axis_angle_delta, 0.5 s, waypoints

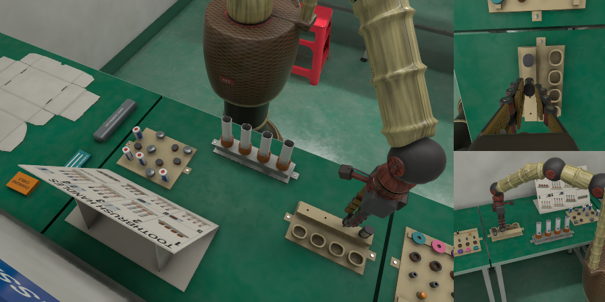R 530 573 111, -1 0 -100, 100 6 -1, 19. Base. Camera 895 424 787, -47 -29 -84, -50 86 -2

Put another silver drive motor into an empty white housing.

position: -3.6 -11.3 10.0; rotation: -0.69 0.73 -0.04 0.2; gripper: 0.9
base: 0.0 0.0 0.0
